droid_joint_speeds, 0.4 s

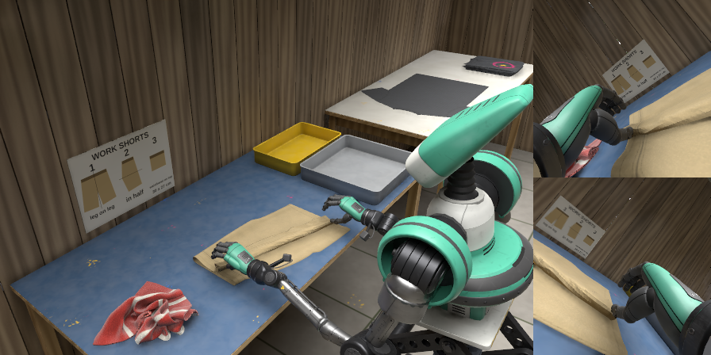R joints -11 6 -3 119 -22 -12 26, 530 -206 60, 79 0 -61, 61 0 79, 37, tips 15 21 124, 21 72 125, 4 72 125, -12 74 121, -27 75 109. L joints 17 12 -11 92 -32 -16 44, 665 204 56, 78 0 -63, -63 1 -78, 37, tips 15 -21 125, 21 -73 125, 4 -73 125, -12 -73 122, -28 -75 109. Torso joints 235. Base. Camera -204 1036 1035, 55 -67 -50, -78 -62 -3

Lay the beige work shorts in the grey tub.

[-0.26, 0.06, 0.01, 0.28, 0.02, -0.03, 0.00, 0.62, 0.000, 0.000, 0.000, 0.000, 0.000, 0.000, 0.000, 0.000, 0.000, 0.000, 0.000, 0.000, 0.000, 0.000, 0.000, -0.23, 0.16, -0.03, 0.37, 0.05, -0.16, 0.07, 0.62, 0.000, 0.000, 0.000, 0.000, 0.000, 0.000, 0.000, 0.000, 0.000, 0.000, 0.000, 0.000, 0.000, 0.000, 0.000, 0.000, 0.000, 0.000, 0.000]
